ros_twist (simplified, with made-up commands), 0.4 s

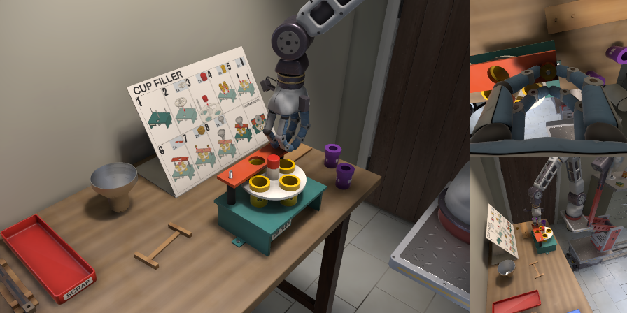R 704 153 160, 0 0 -100, -14 -99 0, 19, tips 18 -18 146, 18 17 147, -18 7 143, -18 -6 143. Base. Camera 237 836 657, 57 -61 -55, -74 -68 -1

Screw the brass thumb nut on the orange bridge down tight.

twist: {linear: {x: 0.017, y: 0.026, z: -0.001}, angular: {x: 0.00, y: 0.00, z: -1.80}}
gripper: {position: 0.004}
thumb: {thumb_x: 0.000, thumb_y: -0.002, thumb_z: 0.001}
index: {index_x: 0.000, index_y: 0.000, index_z: 0.000}
middle: {middle_x: 0.000, middle_y: 0.004, middle_z: 0.001}
ring: {ring_x: 0.000, ring_y: -0.003, ring_z: 0.001}
cmd_vel: {linear: {x: 0.000, y: 0.000}, angular: {z: 0.000}}
